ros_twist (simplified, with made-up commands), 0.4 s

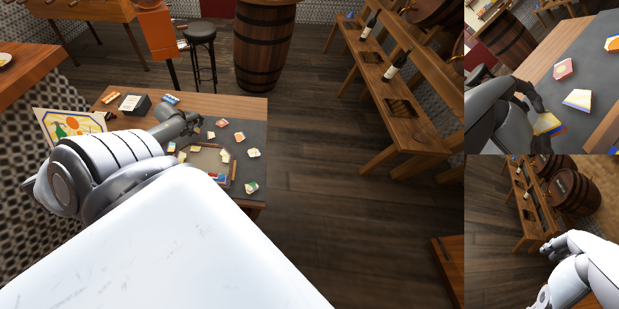R 560 -232 1346, 0 0 -100, 100 0 0, 96, tips 17 -13 122, 29 106 123, 6 107 125, -18 107 121. L 341 574 877, 2 2 -100, -92 -39 -3, 18, tips 17 -22 108, 26 -69 109, 6 -44 66, -13 -41 58. Base. Head 47 57. Camera 97 51 1513, 37 40 -84, 73 -68 0

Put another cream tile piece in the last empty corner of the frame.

right_twist: {linear: {x: 0.000, y: 0.000, z: 0.000}, angular: {x: 0.00, y: 0.00, z: 0.00}}
right_gripper: {position: 0.096}
right_thumb: {thumb_x: 0.000, thumb_y: 0.000, thumb_z: 0.000}
right_index: {index_x: 0.000, index_y: 0.000, index_z: 0.000}
right_middle: {middle_x: 0.000, middle_y: 0.000, middle_z: 0.000}
right_ring: {ring_x: 0.000, ring_y: 0.000, ring_z: 0.000}
left_twist: {linear: {x: -0.054, y: -0.038, z: -0.004}, angular: {x: 0.01, y: 0.01, z: -1.12}}
left_gripper: {position: 0.003}
left_thumb: {thumb_x: 0.000, thumb_y: 0.000, thumb_z: 0.000}
left_index: {index_x: 0.000, index_y: 0.000, index_z: 0.000}
left_middle: {middle_x: 0.000, middle_y: 0.000, middle_z: -0.008}
left_ring: {ring_x: 0.000, ring_y: -0.005, ring_z: -0.006}
cmd_vel: {linear: {x: 0.000, y: 0.000}, angular: {z: 0.000}}
head: {pan: 0.00, tilt: 0.00}
